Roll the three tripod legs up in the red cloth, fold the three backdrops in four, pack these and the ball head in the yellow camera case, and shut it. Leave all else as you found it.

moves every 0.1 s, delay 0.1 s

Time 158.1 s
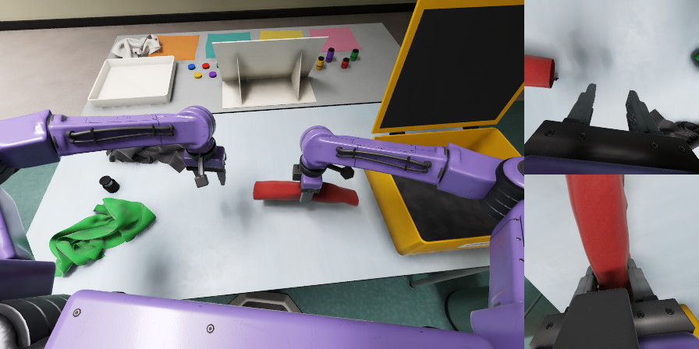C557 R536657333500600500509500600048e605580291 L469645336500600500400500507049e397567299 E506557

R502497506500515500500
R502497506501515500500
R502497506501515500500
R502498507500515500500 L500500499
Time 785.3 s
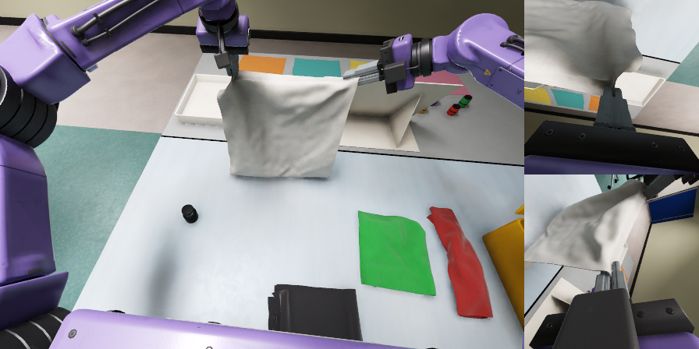C554 R553580373422552536458415531006e620554274 L487580380504593537401501510003e423547307 E506554

R498521473499495499500 L497521473493500501500e486505497
R497520473499495499500 L498520472493500501500e487506497
R497520472499495499500 L497520472493500501500
R497519471498495499500 L497520472493500500500
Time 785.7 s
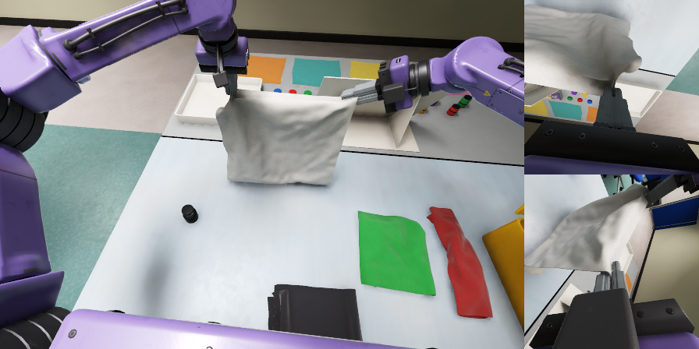C554 R552586366421553532456416530006e624556270 L486586373503595531401500510003e418548306 E506554

R497519471498494499500 L497519472493500500500
R497519470498494499500 L497519471493500501500
R497519470498495499500 L497518470493500501500
R497518470499495499500 L497518470493500501500e489504496
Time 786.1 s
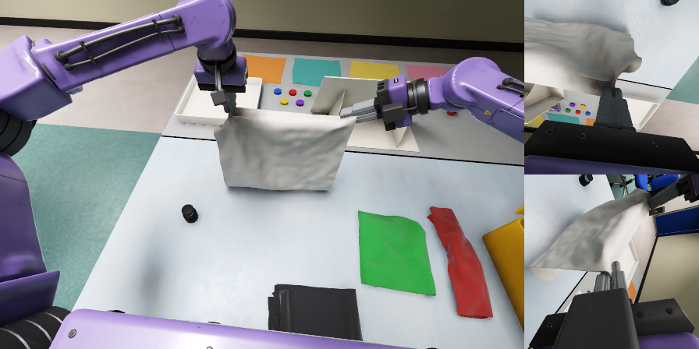C554 R551593355420554525453417529006e628559265 L485593362503597523401500510003e414549304 E506554

R497518470499495499500 L497518470493500501500e489506497
R497518470499495499500 L497518470493500501500
R497518470498495499500 L497518470493500501500
R497518470498495499500 L497518470493500501500
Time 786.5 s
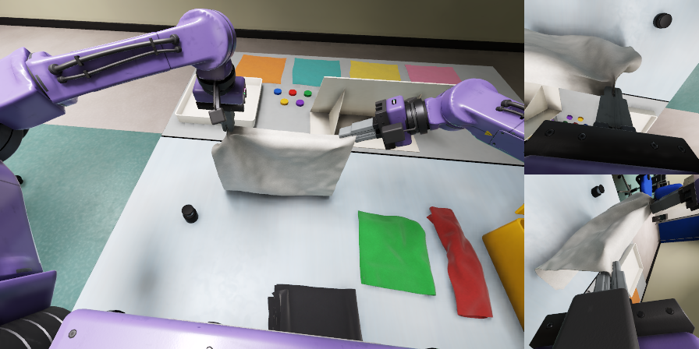C554 R550600346419555521450418527006e631561260 L484599353502599516401500510003e410550303 E506554

R497517470498494498500 L497518470493500501500
R497517470499495498500 L497518470493500500500
R497518471499495498500 L497518470493500500500e492506497
R497518471499495499500 L497518471493500500500e492508498
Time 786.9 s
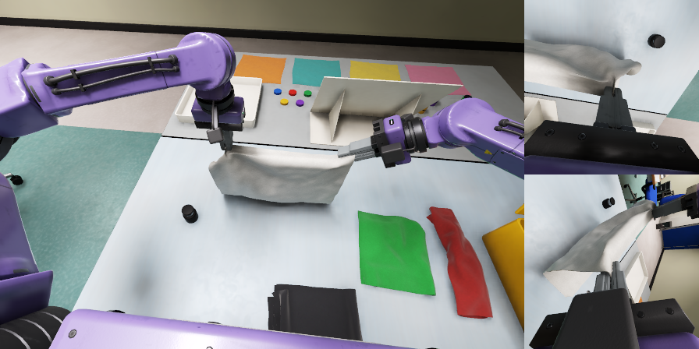C554 R549605336419557515447419526006e633563255 L483605343501600509401500510003e407551301 E506554

R497518471499495499500 L497518471492500501500e492508498
R497518470499495499500 L497518471492500501500
R497518470499495498500 L497518471492500501500
R497517470499495498500 L497518470493500501500
